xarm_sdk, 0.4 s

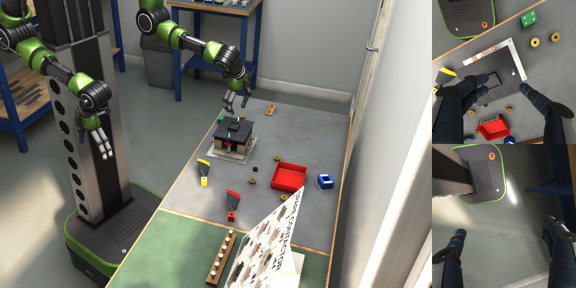R 175 -201 889, 4 -1 -100, 100 -5 4, 126, tips 0 -75 146, 12 74 147, -12 74 147. L 433 299 913, -1 -3 -100, 22 98 -3, 52, tips 0 35 145, 12 -34 147, -12 -34 147. Base. Camera 1186 -874 1732, -48 66 -58, 80 60 2
right.set_servo_cartesian([175.3, -201.0, 888.6, 177.6, 0.7, 87.0])
right.set_gripper_position(850)
right.move_thumb(0.0, -74.9, 145.6)
right.move_index(11.5, 73.7, 146.7)
right.move_middle(-11.5, 73.7, 146.7)
left.set_servo_cartesian([433.4, 298.7, 913.3, -178.1, -0.3, 167.5])
left.set_gripper_position(350)
left.move_thumb(0.0, 35.0, 145.1)
left.move_index(11.5, -33.9, 146.7)
left.move_middle(-11.5, -34.0, 146.7)
base.move(0.0, 0.0, 0.0)

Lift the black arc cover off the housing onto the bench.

right.set_servo_cartesian([175.3, -200.9, 888.6, 177.5, 0.7, 87.0])
right.move_index(11.5, 73.6, 146.8)
right.move_middle(-11.5, 73.6, 146.8)
left.set_servo_cartesian([447.5, 265.4, 916.0, -178.3, 0.0, 115.5])
left.set_gripper_position(352)
left.move_thumb(0.0, 35.3, 145.1)
left.move_index(11.5, -34.0, 146.7)
left.move_middle(-11.5, -34.3, 146.7)
base.move(0.1, 0.0, 0.0)
